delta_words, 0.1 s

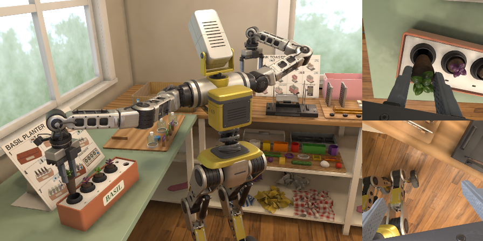R 372 466 1785, 0 100 0, 92 0 39, 110. L -415 582 940, 1 100 -1, 43 0 90, 31. Base. Camera 1583, -2 39 92, 100 6 0

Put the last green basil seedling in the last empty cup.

L down 4 tipaway 0 close 6 B500500500
